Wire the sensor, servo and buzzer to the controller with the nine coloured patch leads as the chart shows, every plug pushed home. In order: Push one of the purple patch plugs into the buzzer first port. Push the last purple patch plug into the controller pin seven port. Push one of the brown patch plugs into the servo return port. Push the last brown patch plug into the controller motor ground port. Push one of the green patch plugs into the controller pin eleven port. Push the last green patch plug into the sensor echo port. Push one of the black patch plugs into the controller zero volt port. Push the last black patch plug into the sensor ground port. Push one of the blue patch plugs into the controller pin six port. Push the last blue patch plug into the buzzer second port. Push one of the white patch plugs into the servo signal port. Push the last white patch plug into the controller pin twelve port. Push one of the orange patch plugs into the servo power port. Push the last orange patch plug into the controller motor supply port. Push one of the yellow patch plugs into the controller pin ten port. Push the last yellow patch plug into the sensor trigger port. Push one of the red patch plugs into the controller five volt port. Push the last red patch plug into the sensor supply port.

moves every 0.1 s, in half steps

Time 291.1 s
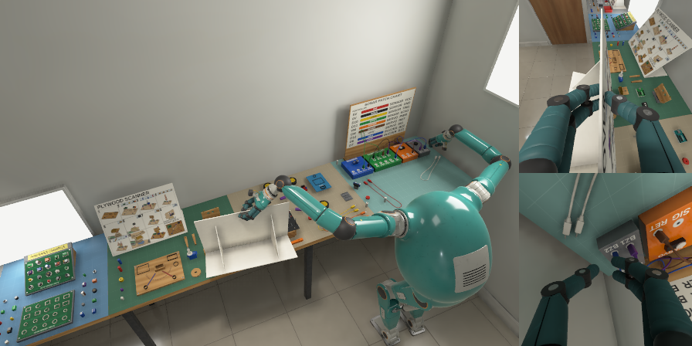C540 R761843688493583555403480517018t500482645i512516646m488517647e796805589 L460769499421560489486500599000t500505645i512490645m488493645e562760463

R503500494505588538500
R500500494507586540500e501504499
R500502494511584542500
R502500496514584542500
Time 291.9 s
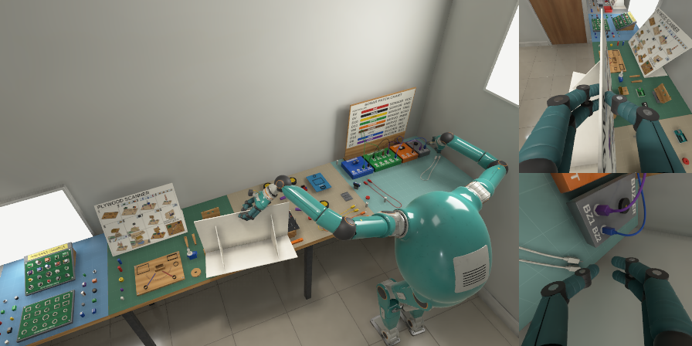C540 R762843686519573566497433574018t500482645i512516646m488517647e796813589 L460769499421560489486500599000t500505645i512490645m488493645e562760463

R503502494532576547500
R502504493534576550500
R502508493537574550500
R503512494539570549500
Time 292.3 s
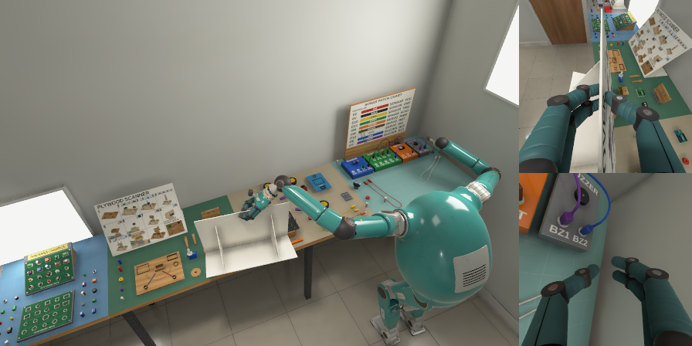C540 R763843684534563570563429533018t500482645i512517646m488517647e791825589 L460769499421560489486500599000t500505645i512489645m488493645e562760463

R503518494541566549500
R503524494546564548500e465568494
R503528494543558545500e465562491
R502530496539546537500e468556489
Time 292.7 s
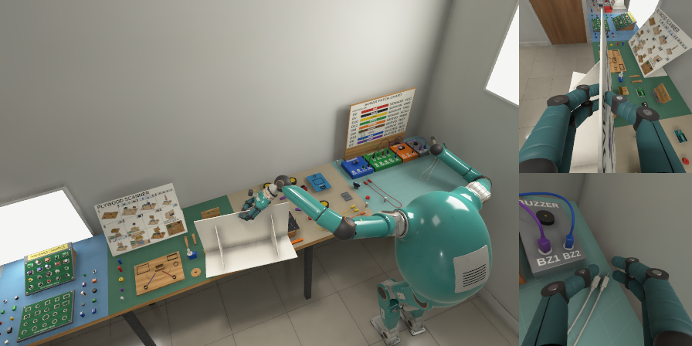C540 R764848683545554571587454479018t500482645i512517646m488517647e784840588 L460769499421560489486500599000t500505645i512489645m488493645e562760463

R500534497527530524500
R500534497515518513500
R501522499
R500508500501502501500
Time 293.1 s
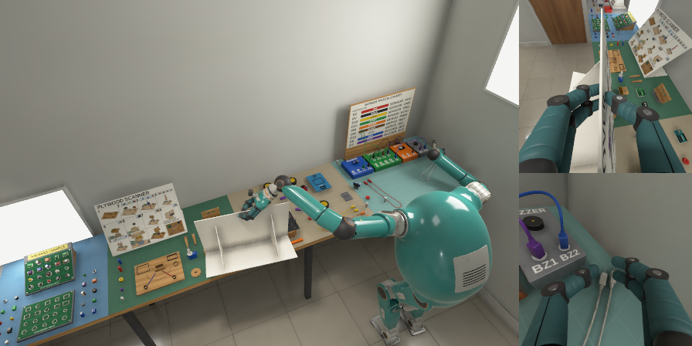C540 R764854683549551571587465465018t500482645i512517646m488517647e780847586 L459769499421560489486500599000t500505645i512489645m488493645e562760463

hold
R500500500
R501504499500500500500
R500514492500506500500
R497528484500514500500
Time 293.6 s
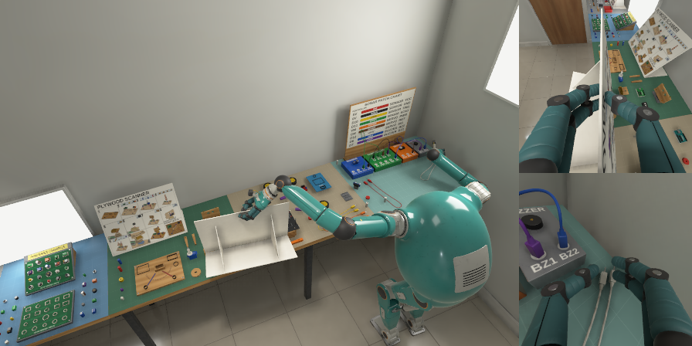C540 R764855682550551570586465463018t500482645i512517646m488517647e780848586 L460769499421560489486500599000t500505645i512489645m488493645e562760463

R497540484500514500500
R499544490500510500500
R506530500 Li500521489m500528482
R509514510e501496501
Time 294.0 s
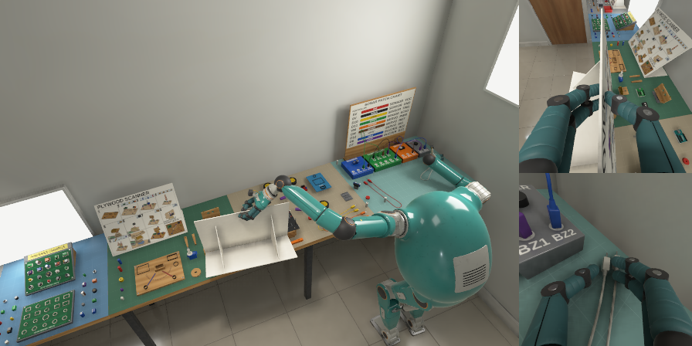C540 R764863680555551566583465457018t500482645i512517646m488517646e776852585 L459769499421560489486500599000t500505645i512489645m488493645e562760463

R511506515e503492506
R511504515
R505504509
hold
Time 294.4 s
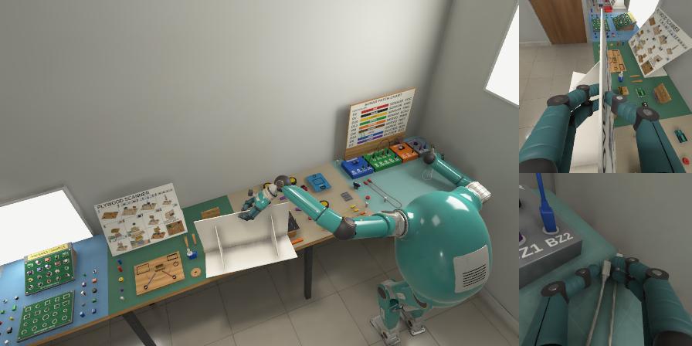C540 R766864682555551566583465457017t500483645i512517646m488517646e777851585 L459769499421560489486500599000t500505645i512489645m488494645e562760463

hold
hold
Rt500498500
R501502501
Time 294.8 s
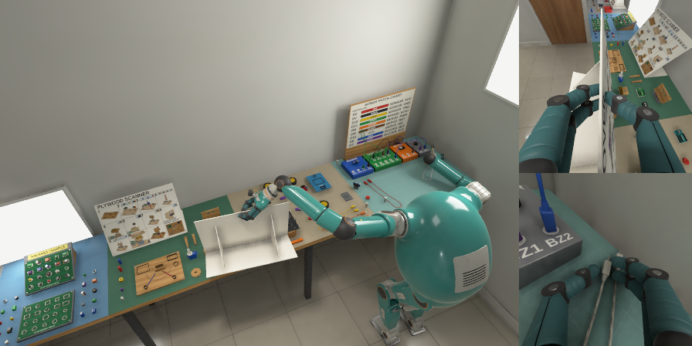C540 R766864682555551566583465457017t500483645i512517646m488517646e777851585 L459769499421560489486500599000t500505645i512489645m488494645e562760463

R504502504
R504502504t500498501
hold
R503502503
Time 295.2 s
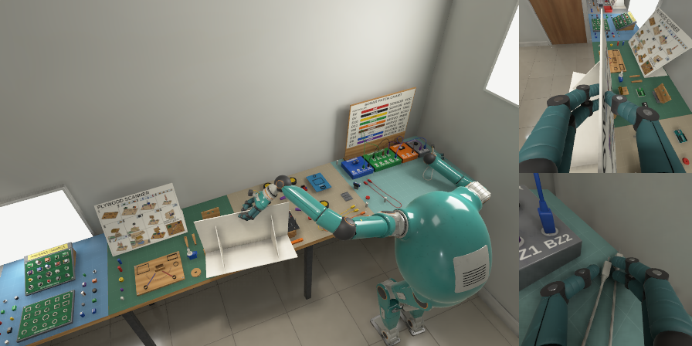C540 R766864683555551566583465457017t500483645i512517646m488517646e777851586 L459769499421560489486500599000t500505645i512489645m488494645e562760463

Rt500498501
hold
Rt500500501i500498500m500498500
Rt500504500i500495500m500495500
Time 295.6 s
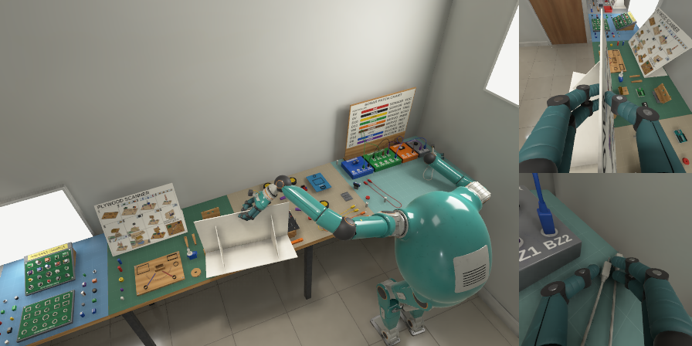C540 R766863683555551566583465457017t500483645i512516646m488517646e777851586 L459769499421560489486500599000t500505645i512489645m488494645e562760463

hold
Rt500505500i500495500m500495500
Rt500505500i500495500m500495500
Ri500495500m500494500
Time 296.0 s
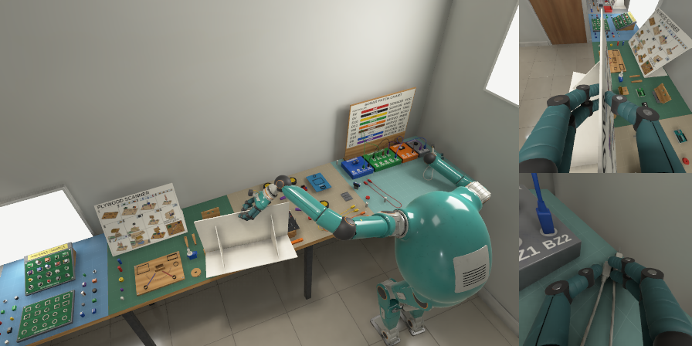C540 R766864683555551566583465457008t500488645i512511647m488514647e777851586 L460769499421560489486500599000t500505645i512489645m488494645e562760463

R500502500t500505500i500495500m500494499
Rt500499500i500495500m500498499
Rt500499500i500495500
Ri500495500
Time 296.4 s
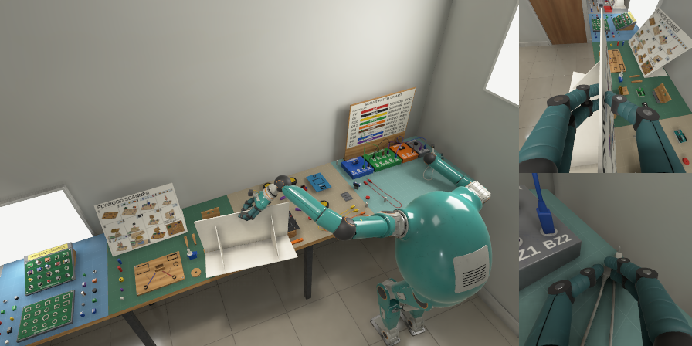C540 R766864683555551566583465457004t500488646i512505647m488514648e777851586 L459769499421560489486500599000t500505645i512489645m488494645e562760463

Ri500495500
Rt500511495i500493496m500490496
Rt500523488i500485491m500480491
Rt500532479i500478485m500471485
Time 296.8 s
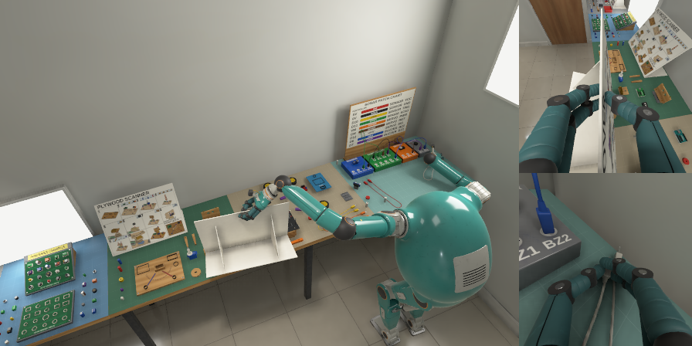C540 R766864683555551566583465457000t500492644i512499645m488514647e777851586 L460769499421560489486500599000t500505645i512489645m488494645e562760463

R500500500
R500482500
R500458500t500526482i500483489
R501426501t500526483e506472522
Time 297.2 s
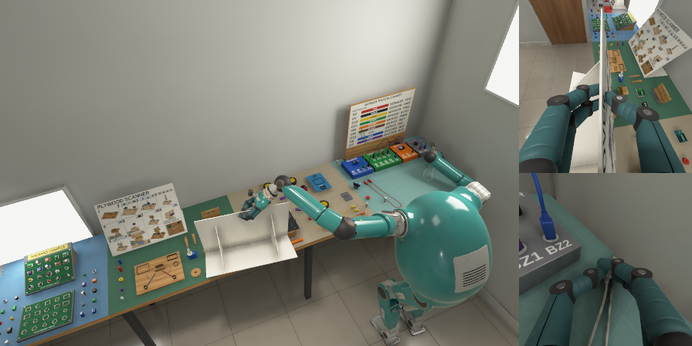C540 R766861683555551566583465457000t500495643i512497643m488514647e777849587 L460769499421560489486500599000t500505645i512489645m488494645e562760463

R501404501e506460530
R500390500500498500500e504454531
R500378500503496500500e507448531
R503374500506486503500e516448521
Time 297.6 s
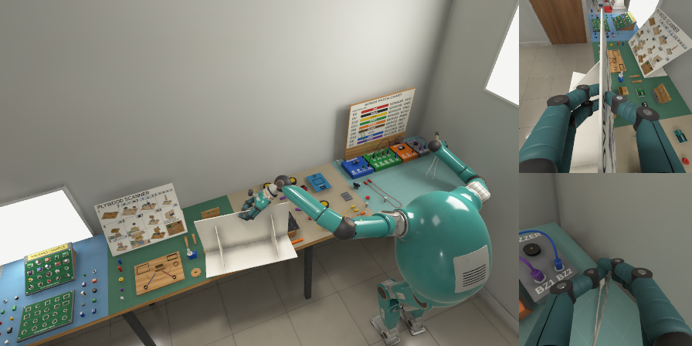C540 R766836683554550567584466458000t500495642i512497643m488514647e779840593 L459769499421560489486500599000t500505645i512489645m488494645e562760463

R504374499508476506500e526452508
R506374497512466508500e534458496
R504374496515458508500e539462489
R506374497518452508500
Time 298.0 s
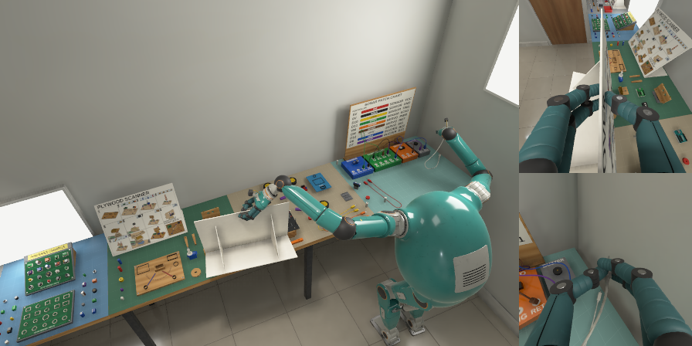C540 R766809683533546582594473477000t500495642i512497643m488514647e785830593 L459769499421560489486500599000t500505645i512489645m488493645e562760463

R506378497521450508500
R507374499522450507500
R507378499521452505500
R506376500520456504500
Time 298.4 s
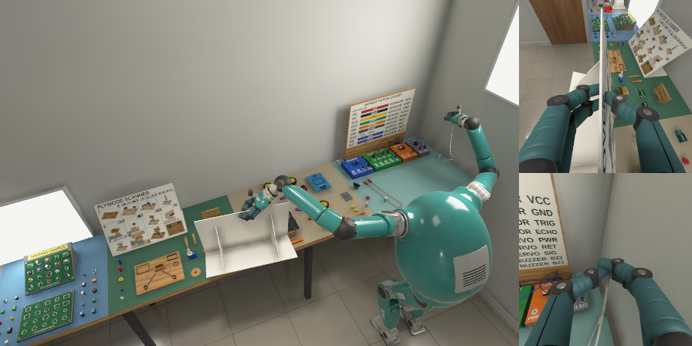C540 R767785683502535593597478506000t500495642i512497643m488514647e790823592 L460769499421560489486500599000t500505645i512489645m488494645e562760463

R504374499517462501500
R504374499513472496500
R501376499510482493500
R497380497508490490500
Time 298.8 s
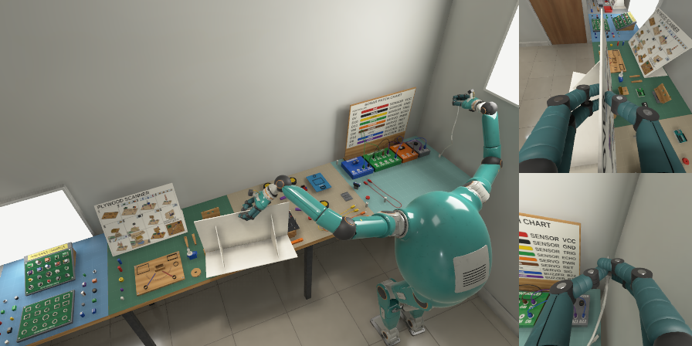C540 R767757683479525594593476528000t500495642i512497643m488514648e790806596 L460769499421560489486500599000t500505645i512489645m488494645e562760463

R495384494505494490500
R485394489503496492500
R474400483505498493500
R463408480503500494500
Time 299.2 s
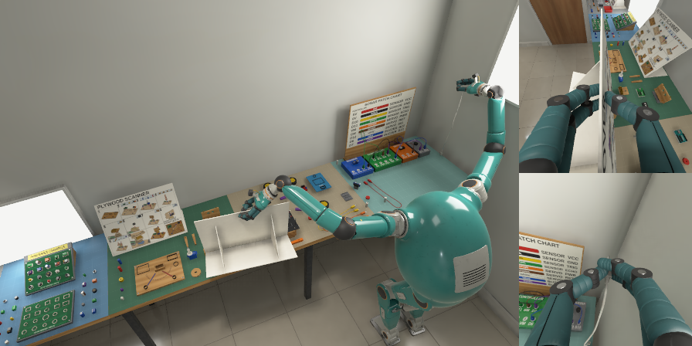C540 R763730681476524594590468531000t500495642i512497643m488514648e786785598 L460769499421560489486500599000t500505645i512489645m488494645e562760463

R454418479503500494500
R449430476
R446440473503498497500
R439450469503498497500
